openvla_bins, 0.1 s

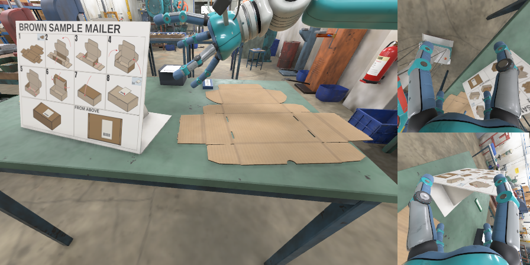R -40 -163 318, -91 30 29, -5 -77 64, 126, tips 0 -73 123, 72 0 123, 0 72 123, -72 0 123. L -430 -100 43, 0 79 62, -97 -15 18, 126, tips 0 73 123, 73 0 123, 0 -73 123, -73 0 123. Base. Head -18 38. Camera 272, 0 -79 -62

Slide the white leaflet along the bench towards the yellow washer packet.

128 130 127 127 127 126 255 128 128 128 128 128 128 128 128 128 128 128 128 128 128 128 128 128 128 255 128 128 128 128 128 128 128 128 128 128 128 128 128 128 128 128 128
